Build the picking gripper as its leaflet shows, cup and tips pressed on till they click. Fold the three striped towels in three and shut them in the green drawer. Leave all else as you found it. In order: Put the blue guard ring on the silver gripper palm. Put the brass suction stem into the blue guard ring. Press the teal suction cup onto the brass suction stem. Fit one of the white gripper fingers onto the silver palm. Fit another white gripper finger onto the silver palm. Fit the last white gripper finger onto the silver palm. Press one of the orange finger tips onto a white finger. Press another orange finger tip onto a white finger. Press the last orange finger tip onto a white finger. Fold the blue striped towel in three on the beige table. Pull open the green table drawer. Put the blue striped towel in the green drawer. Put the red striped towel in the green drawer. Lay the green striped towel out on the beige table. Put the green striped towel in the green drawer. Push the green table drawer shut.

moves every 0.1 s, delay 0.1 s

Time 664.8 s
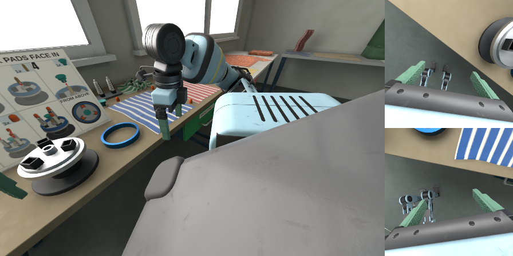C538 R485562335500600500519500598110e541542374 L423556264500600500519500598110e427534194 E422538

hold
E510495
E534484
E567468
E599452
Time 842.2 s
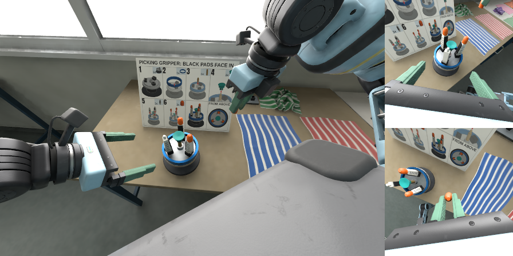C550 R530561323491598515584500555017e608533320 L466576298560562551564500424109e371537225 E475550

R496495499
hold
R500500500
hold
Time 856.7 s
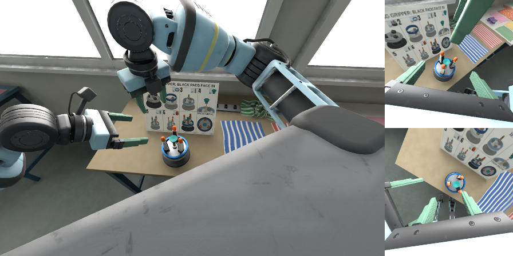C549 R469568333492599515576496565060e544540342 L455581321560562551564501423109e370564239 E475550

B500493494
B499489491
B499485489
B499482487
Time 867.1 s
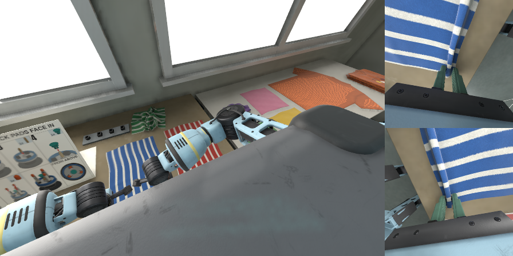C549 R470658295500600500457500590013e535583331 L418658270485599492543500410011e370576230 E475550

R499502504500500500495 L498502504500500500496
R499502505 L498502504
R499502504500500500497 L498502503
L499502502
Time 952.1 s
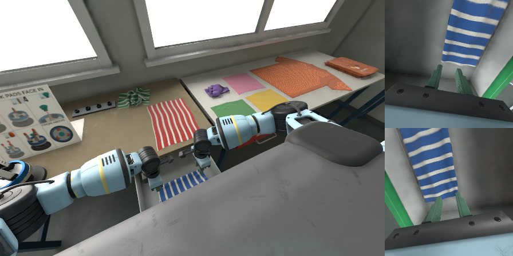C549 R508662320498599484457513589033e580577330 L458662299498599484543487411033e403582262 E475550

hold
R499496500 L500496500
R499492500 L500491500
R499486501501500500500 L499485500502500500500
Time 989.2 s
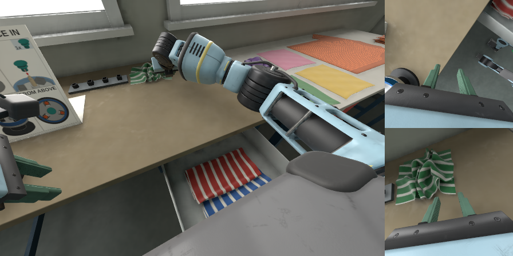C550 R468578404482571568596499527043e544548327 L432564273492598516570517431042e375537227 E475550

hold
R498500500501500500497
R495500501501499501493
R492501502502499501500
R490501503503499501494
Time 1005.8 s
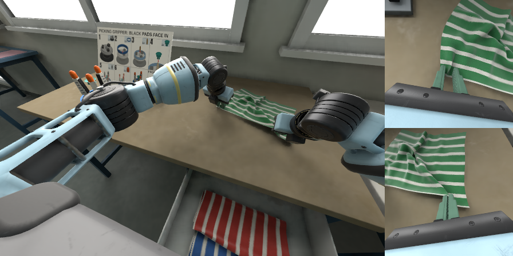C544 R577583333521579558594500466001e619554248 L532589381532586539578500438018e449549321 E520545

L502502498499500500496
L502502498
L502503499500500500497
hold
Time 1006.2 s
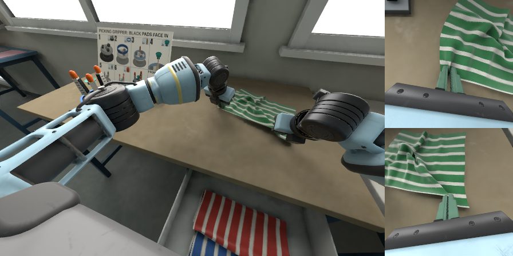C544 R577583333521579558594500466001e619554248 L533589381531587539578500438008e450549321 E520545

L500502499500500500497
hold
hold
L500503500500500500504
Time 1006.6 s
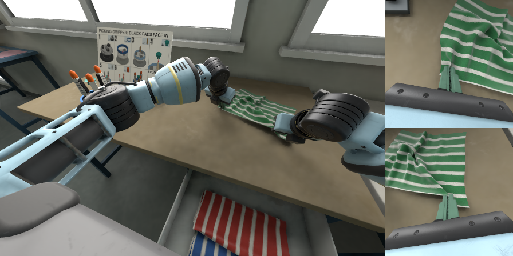C544 R577583333521579558594500466001e619554248 L534589380532586540578500438002e450549321 E520545

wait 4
R500497500 L499500500499499501500
R500493501499501500500 L498496499
R500489501498502501500 L498490499500499500500e497491501
R499484501497503501500 L497484499
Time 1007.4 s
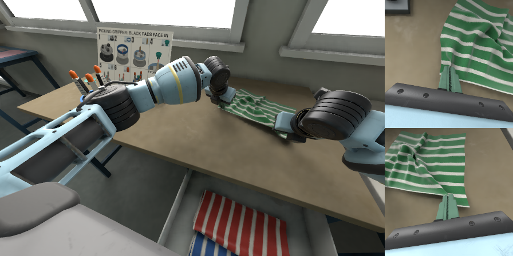C544 R577582333521579557594500466001e619554248 L534588380531587539579500438002e450548321 E520545

R499479502497504501500 L496478498500498500500
R499476502497504502500 L495475497500498500500
R500472503497503502500 L494472496500498500500
R500470503498503501500 L494471496499498501500
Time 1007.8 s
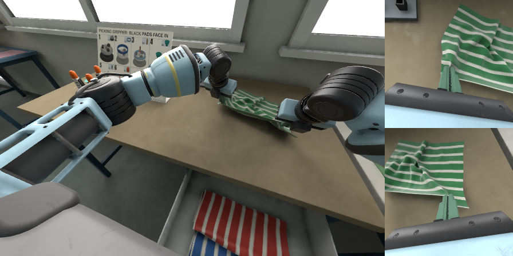C544 R577573334522582552592500461001e616549252 L532579379530587540580500440002e448543321 E520545

R500469503498504501500e493479509 L493470496499498501500
R499469503498504501500 L493470496500498500500
R499469503497503501500 L492470495500498500500
R499469503497503501500 L493470495499498501500e497481498
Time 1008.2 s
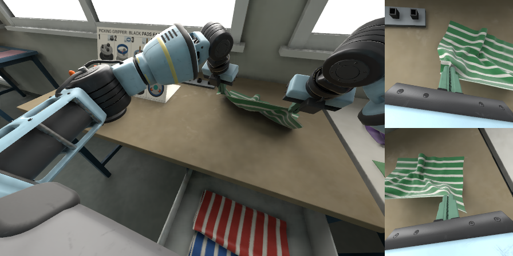C544 R577559336523584548590500456001e613540256 L529566377529587540582500442002e447537321 E520545

R500469503498503501500e491477506 L494470496499498501500
R500470503498503501500e492471503 L494470495
R500471503498504501500e491472503 L493470495500498501500
R499473503498503501500e490475503 L492471496499498501500e502490498
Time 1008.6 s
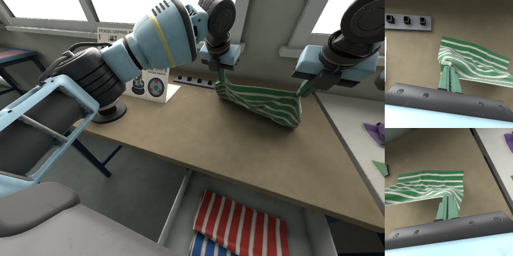C544 R576546337524587544588500452002e608530259 L526552375527587540583500444002e446529321 E520545

R500477503499502501500e492478501 L493472496499498501500e502485496
R500482502499502501500e493482501 L494474496e499482495
R501486501499502500500 L495476496500499500500
R501493500 L496484498
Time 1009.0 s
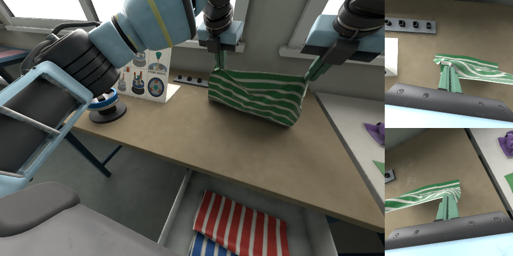C544 R576536338524588541586500449002e605520260 L523539373525588540585500447002e446522319 E520545

R500497501500501500500 L497489499500499500500
L498493499
L498495500
L499498500
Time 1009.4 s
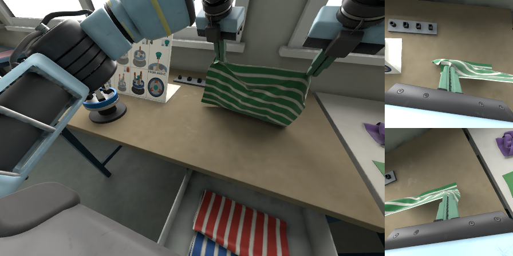C544 R576534339524588540585500448002e603519260 L522534372525588540585500447002e447519319 E520545

hold
hold
hold
hold
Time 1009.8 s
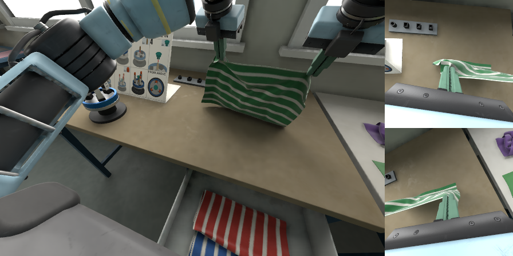C544 R576534339524588540585500448002e603519260 L522534372525588540585500447002e447519319 E520545

hold
hold
hold
R500502498 L499502499
R499504496e503497497 L498504497
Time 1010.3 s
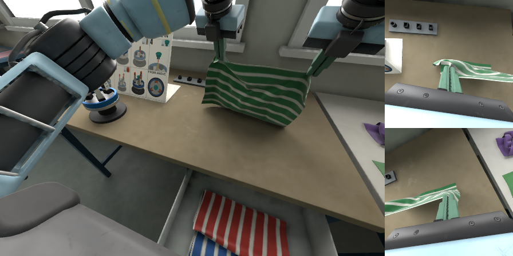C544 R576534338524588540585500448002e603519260 L522534372525588540585499447002e447519319 E520545

R498507494e506495493 L497508494
R497509492e507497493 L496511492500500501500
R496514490e508505495 L495515490
R495517488499500500500 L494517488
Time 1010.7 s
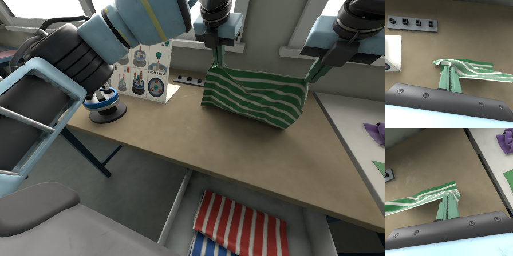C544 R575538336525588540585500448002e606518258 L521538369525588540585500447002e444522320 E520545

R494519486 L493520486
R494519485 L492520485499500501500
R493520485 L492521485
R494520485 L493521485
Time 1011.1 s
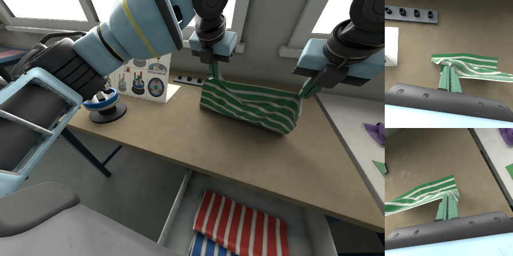C544 R572546329524588540585500448002e610523256 L518546362524589540585500447002e437527321 E520545

R494519485499500501500 L493521486
R494520485 L493521485499500500500e486509501
R493520485 L493521485
R493519484e506506495 L492521485
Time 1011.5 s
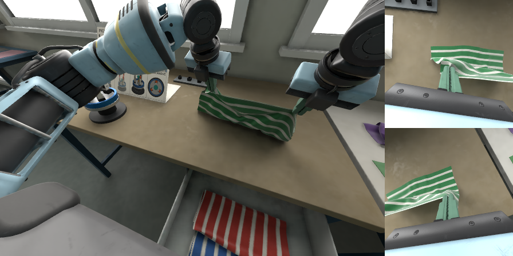C544 R569554323523589539585501448002e613527254 L515555356524589539585500448002e431531322 E520545

R494519484 L493520484499500501500
R494519484499500500500 L493519484
R494519483 L493520484
R494519483499501500500 L493520483
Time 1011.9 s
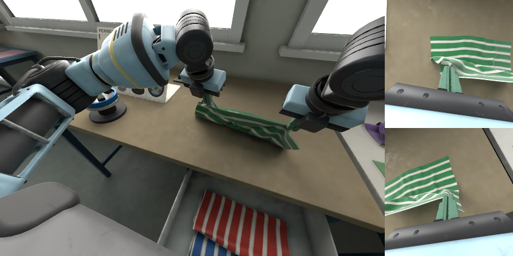C544 R566563316523589539585500448002e615531252 L512563349524589538585500448002e426536322 E520545

R494518484 L493520483
R494519484499500500500 L493520484
R494518483 L494520483499500501500
R494518483 L494519483
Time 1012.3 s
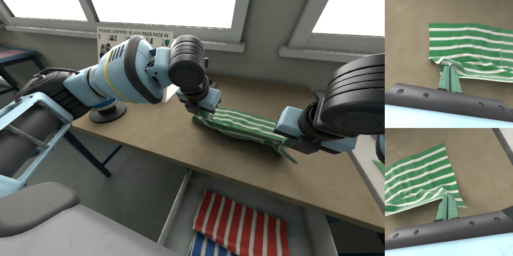C544 R564571308523589538585500448002e617535251 L509572342524589538585500448002e422541321 E520545

R494518483e504506497 L493519483e492506498
R493517483499500500500 L493518483
R493516483 L493517483
R494514483 L493516484
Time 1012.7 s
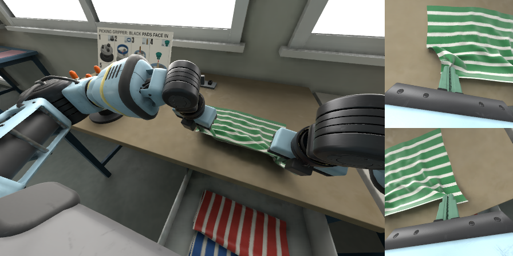C544 R561579301523590538585500448002e618539250 L507581334523590538585500448002e419545321 E520545

R495511485e502498498 L494512486
R496508488e502491498 L495509488
R497505491e501492499 L496506491
R498504494 L498504495
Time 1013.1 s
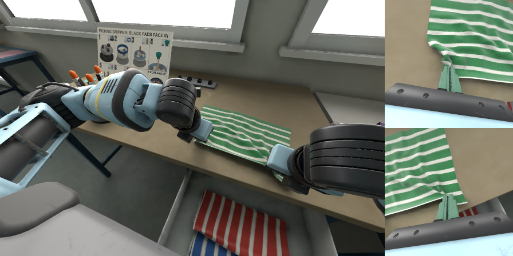C544 R558583295523590538585500448002e619539249 L504585328523590538585500448002e417548320 E520545

L499502498
hold
hold
R501503499500500500514 L498501501500500500514
R503505498500500500526 L497503502500500500526
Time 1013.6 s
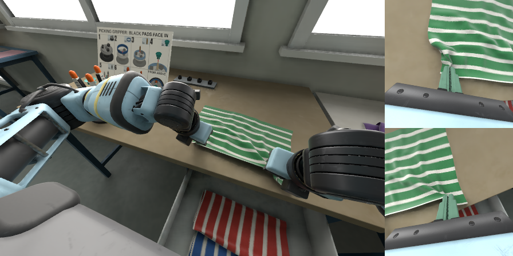C544 R558584294523590537585500448002e619538249 L504586327523590538585500448002e417548320 E520545

R505504497 L496502503
R505501497500500500521 L495500503500500500519
R505500497 L495500503
R506500497500500500504 L494500503500500500504
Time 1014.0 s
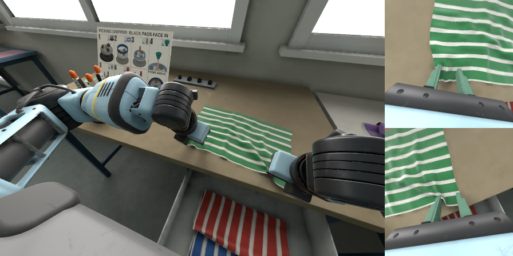C544 R560585293523590538585500448040e620539247 L502587328523590538585500448041e414549320 E520545

R506499496 L494498504
R506497495 L494496504
R505492494 L493494502
R503487493 L492491500
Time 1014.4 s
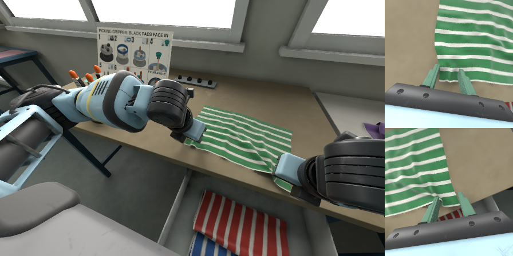C544 R563585291523590538585500448044e623539244 L499586330523590538585500448045e412548319 E520545

R500482493 L493485497
R497479493e499484499 L495479494e498486500
R494476495e496476501 L498476493e502483501
R494476497e496474502 L500477493
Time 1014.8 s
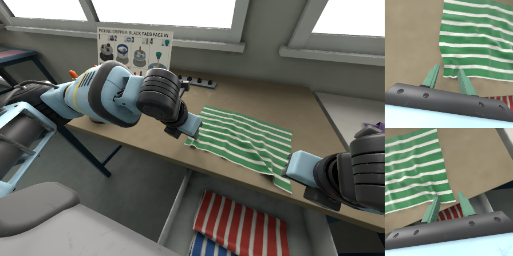C544 R563577288523590538585500448044e623534243 L497579328523590538585500448045e409545318 E520545

R496486499e497483500 L500486496
hold
R500500500
hold
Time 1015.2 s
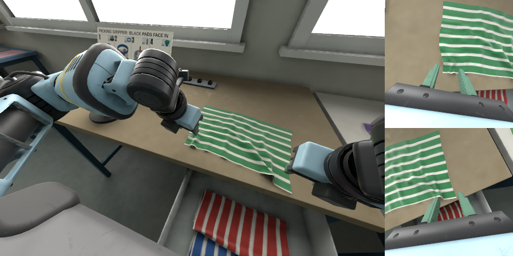C544 R561571287523590538585500448044e622527243 L497573326523590538585500448045e410541319 E520545

hold
R502500503499497499500 L502500499
R504499506498492498500 L504500498500499500500
R506499508498487496500 L506501498
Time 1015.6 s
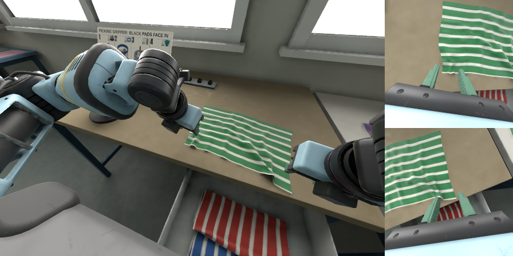C544 R562571288523590537587498451044e622527243 L497573326523590538585500448045e411541319 E520545

R507499509497484495500 L508502497500498500500
R507499510496483495500 L510502496501498501500
R507498510497483494500 L512502495501498501500
R508498510497483494500 L513502494501497500500
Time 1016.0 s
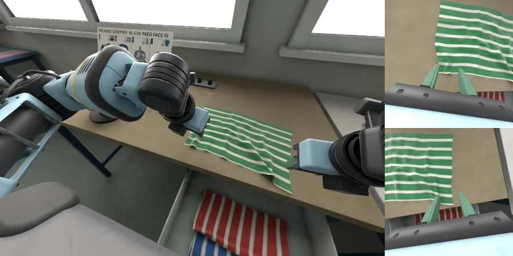C544 R565570292520590538596490474044e624528240 L501574325521590539587501450045e415541320 E520545

R508499510497482495500 L512503494
R508499510497482495500 L512503495501498500500
R507498510497482494500e503497494 L513502495501498500500
R507498510496483494500 L512502495500497500500
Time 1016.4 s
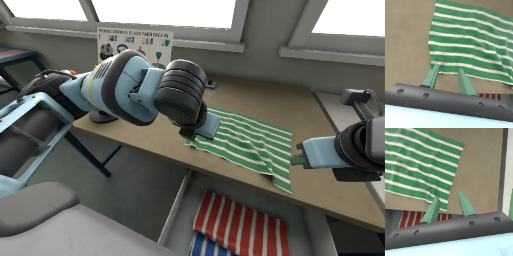C544 R568570296517590539598481501044e625529238 L507575322520589541589502454045e423541322 E520545

R507499510496483494500 L512503495500497500500
R507499510497483494500 L512503495501498500500
R507498510497482494500 L513502494501498500500
R505498511497482494500 L513502494501498500500
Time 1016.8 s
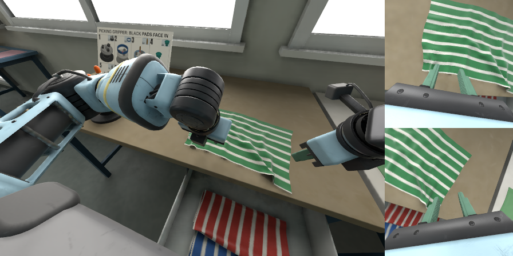C544 R571569301515591538592473528044e626528237 L512576320518589542590502457045e430541322 E520545

R504499512497483494500 L512502495501498500500
R503500513497483493500 L510502496500498500500
R502499513498483493500 L509502496500498500500
R502499514498483493500e496496505 L507502497e509493499
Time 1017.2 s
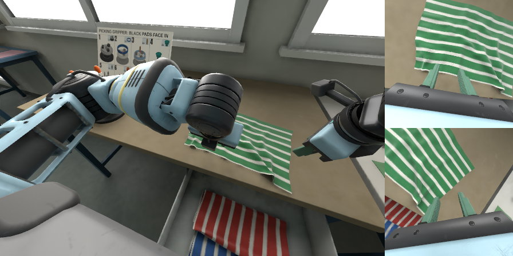C544 R572569306513592538578467553044e625528238 L517577318516589543592503460045e437541322 E520545

R502499514498483493500 L504501498e505490499
R501499514498483493500 Le501494500
R501499513498484493500 L500500500500500500500
R501498514497484492500
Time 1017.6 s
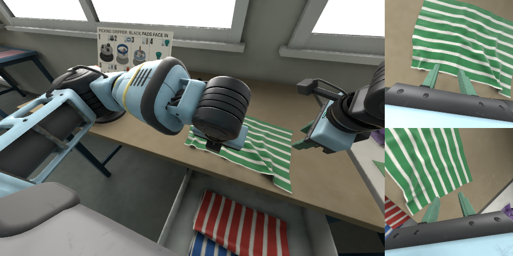C544 R573568313513591538558462572044e624527240 L519577317516588544592503461045e440538322 E520545

R501498514497483492500
R501500514498483493500
R501500514498483493500e495496506
R500500514497483493500
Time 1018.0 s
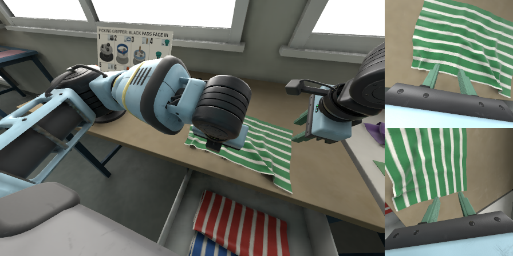C544 R573568319513591538532459585044e621527244 L519577317516588544592503461045e440538322 E520545

R498500515498483493500
R496501516498483493500 L500501500
R493501518497483493500
R491501518497483493500
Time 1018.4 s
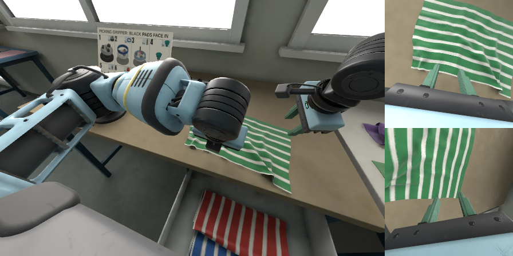C544 R572568326513591538504461592044e618526248 L519578318516588544592503461045e440539322 E520545

R490502519497483493500
R490502519498483493500
R490502519498483493500
R490502519497483493500
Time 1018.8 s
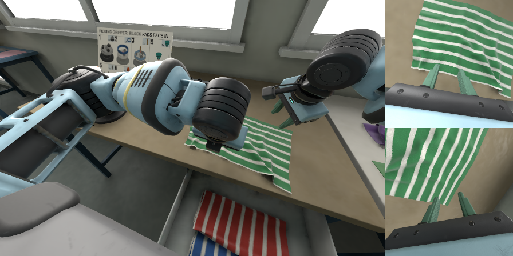C544 R568569334513592538476466591044e612526255 L519578318516588544592503461045e440539322 E520545

R489502519497483493500e483496514
R488502519498484493500
R487502519498484493500
R486505520497483493500
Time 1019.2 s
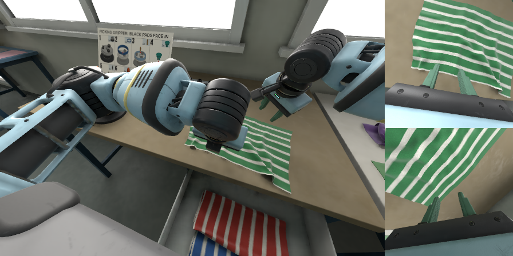C544 R563571343513592537450474582044e604525261 L519578318516588544592503461045e440539322 E520545

R484505521497484494500
R481506521498484494500
R479508521498484494500
R478509522498485494500
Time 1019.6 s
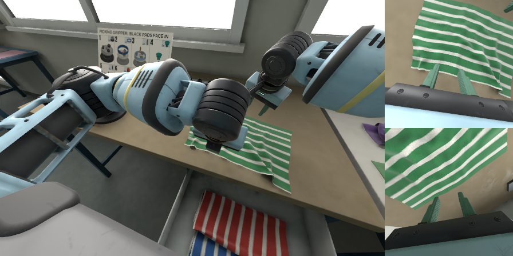C544 R555573352513592536428483568044e594527269 L519578318516588544592503461045e440539322 E520545

R478508522498485494500
R478508522498484494500
R478508521497485494500
R482507517498488495500
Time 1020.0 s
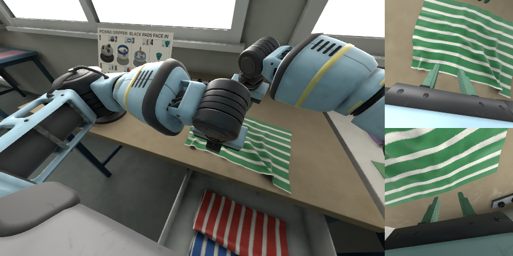C544 R545577362513593535413493549044e580529275 L519578318516588544592503461045e440539322 E520545

R487504512499491497500
R494502506
R498501502
hold
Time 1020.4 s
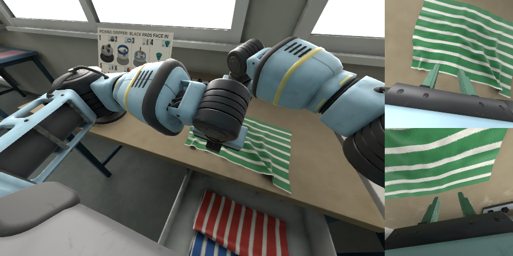C544 R540579366512593535408497540044e569532279 L519578318516588544592503461045e440539322 E520545

hold
R500501501 L500502500
R500503501500499499500 L501504500
R500506501 L501506499500499500500
R500508502 L501508499
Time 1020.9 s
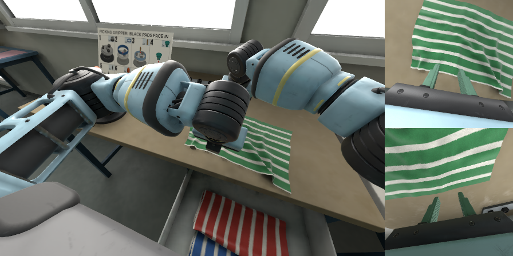C544 R540579367513593535408498539044e569532279 L519579318516588544592503461045e440539322 E520545

R500510503 L501511499
R500512503500499500500 L501513499500499500500
R500514502 L501514499
R501514502 L501514500
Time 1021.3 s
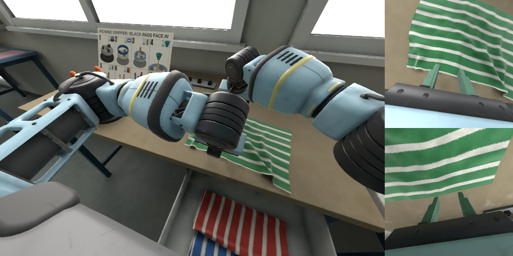C544 R540584368513593535408498538044e568535279 L519584317515588544592503462045e441542322 E520545

R501512501e500503501 L501512500
R500509500 L500509500500500499500
R500505500 L500506499
R500503500 L500504500
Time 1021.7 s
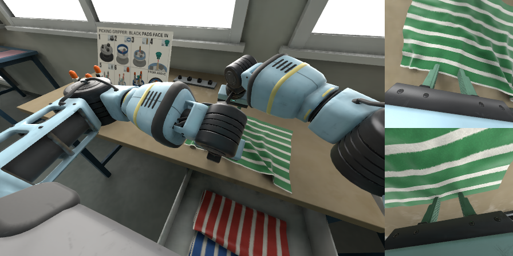C544 R540588368512593535408498538044e567536279 L520588317516588544593503462045e441545322 E520545

R500503500
hold
hold
L500502500500500501493
hold
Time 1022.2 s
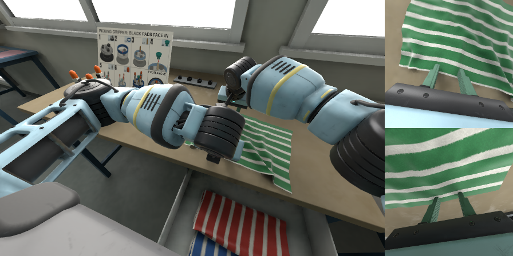C544 R540589368513593535408498538044e567536279 L520589317516588544593502462044e440546322 E520545

hold
hold
R500502500500500500494 L499502501499500500493
hold
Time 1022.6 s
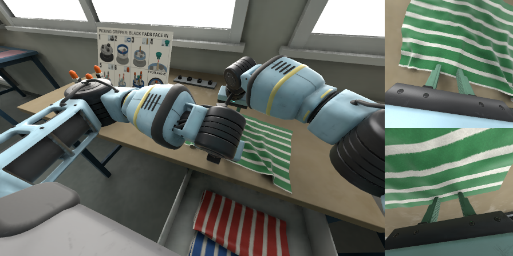C544 R540589368513593535408498538044e567536279 L520589317516588545593502462038e441546322 E520545

L499502501500500501500
L500502500
hold
hold
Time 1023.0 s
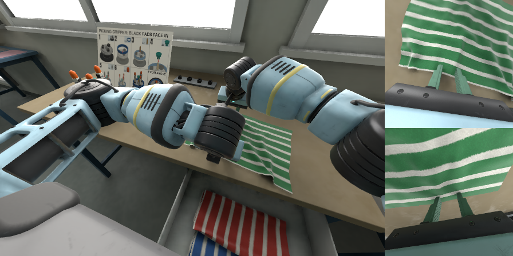C544 R540589368513593536408498538038e567536279 L520589317516588544593502462030e441546322 E520545

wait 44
R500502500500500501493 L500502501500500500494
hold
L499502500
R499502501
